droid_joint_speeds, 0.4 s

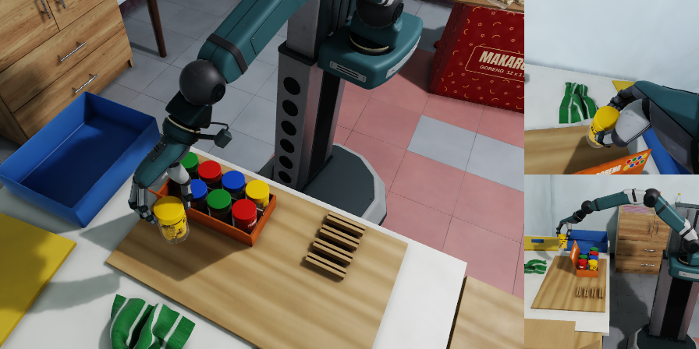R joints 93 44 67 26 28, 45 -750 997, 27 -17 -95, -43 -90 4, 47, tips 15 15 124, 22 76 125, 4 77 125. Torso joints 578. Base. Camera 429 -975 1632, -37 49 -79, 79 61 0

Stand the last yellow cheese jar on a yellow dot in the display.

[0.21, -0.42, 0.50, -0.07, 0.02, 0.67, 0.000, 0.000, 0.000, 0.000, 0.000, 0.000, 0.000, 0.000, 0.000, 0.000, 0.000, 0.000, 0.000]
